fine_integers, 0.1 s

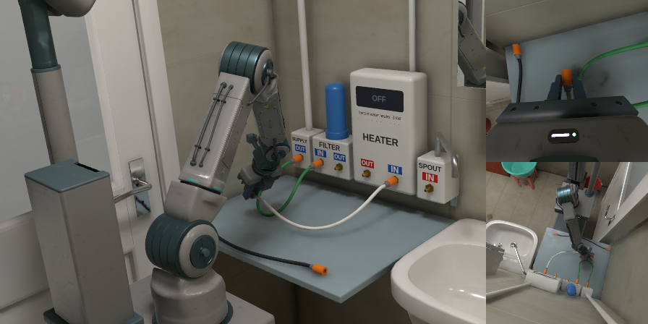R 522 318 896, 10 61 -79, 99 -16 0, 19. Camera -555 -928 1558, 61 72 -33, 74 -67 -10
52210,31801,89632,-19995,-17021,-6914,1925

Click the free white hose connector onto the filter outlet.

53785,30074,90927,-21821,-15352,-7372,49
